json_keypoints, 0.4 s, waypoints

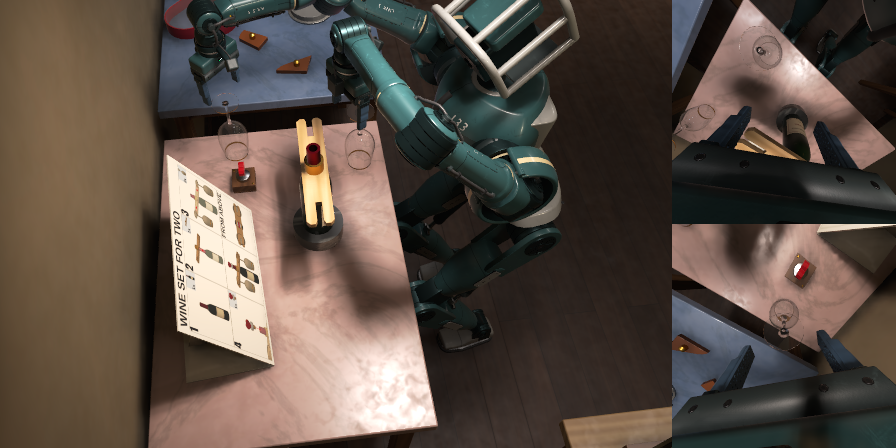R 608 -239 241, -1 0 -100, 76 65 -1, 88. L 333 -56 291, 0 1 -100, -38 93 1, 88. Base. Camera 537 874 1291, -10 -54 -84, -98 20 -1
{"right": {"points": [608.5, -238.4, 361.5, 566.7, -273.9, 241.9, 649.0, -204.0, 241.1]}, "left": {"points": [332.7, -57.1, 411.3, 312.6, -6.1, 291.8, 353.3, -105.7, 290.9]}, "base": [0.0, 0.0, 0.000]}

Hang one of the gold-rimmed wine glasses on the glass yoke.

{"right": {"points": [608.4, -238.4, 361.6, 566.7, -273.9, 242.0, 649.0, -204.0, 241.2]}, "left": {"points": [286.7, -140.2, 349.7, 252.3, -98.3, 229.9, 321.5, -180.7, 229.5]}}
